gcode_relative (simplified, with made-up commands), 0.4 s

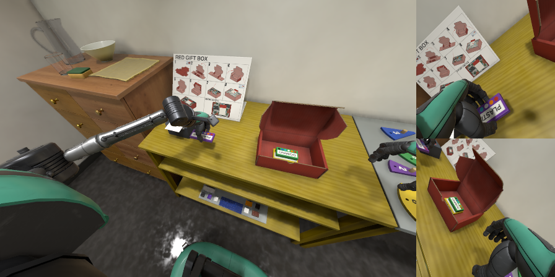R 502 -315 859, 9 5 -100, 85 52 10, 63, tips 15 8 125, 21 86 126, 4 85 125, -12 86 121, -27 88 109. L 519 228 810, 2 -1 -100, -100 0 -2, 40, tips 16 -18 124, 21 -72 126, 4 -73 125, -13 -72 122, -28 -70 109. Base. Camera 169 33 1222, 60 30 -74, 37 -92 -8

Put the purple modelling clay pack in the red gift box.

T1 G91 G1 X0.0 Y0.0 Z0.0 A0.0 B0.0 C0.0 S62.7
T2 G91 G1 X-9.9 Y-56.4 Z22.0 A-0.1 B0.1 C0.6 S25.2
